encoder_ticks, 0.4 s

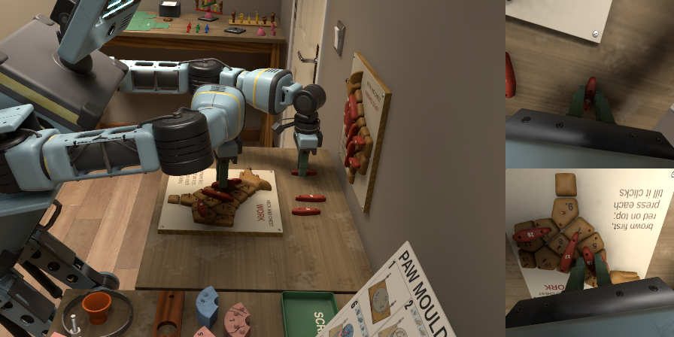R joints 135 14 -99 99 103 -82 69, 463 -5 56, 0 1 -100, -23 97 1, 19. L joints 122 9 -91 40 91 -90 34, 686 139 16, 0 0 -100, -4 100 0, 19. Torso joints 350. Camera 465 -1131 695, 6 88 -47, 100 -4 6
3589,2212,917,3175,3221,1118,2836,19,3432,2149,1015,2507,3081,1026,2430,19,350

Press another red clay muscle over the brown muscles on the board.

3590,2211,920,3171,3223,1115,2830,34,3432,2149,1015,2507,3081,1026,2430,0,350
